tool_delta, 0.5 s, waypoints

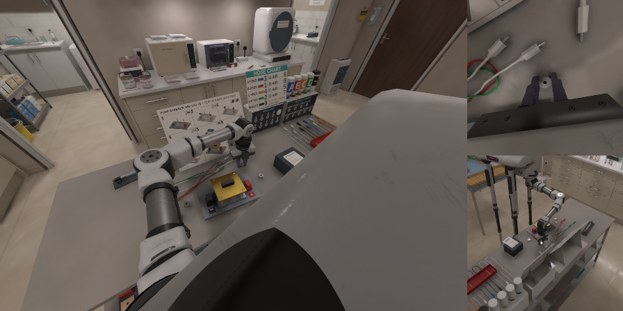R 41 583 538, 0 100 0, 94 0 34, 24. Base. Camera 596, 0 69 72, 100 0 0

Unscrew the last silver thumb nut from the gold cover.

R500500502500500500512
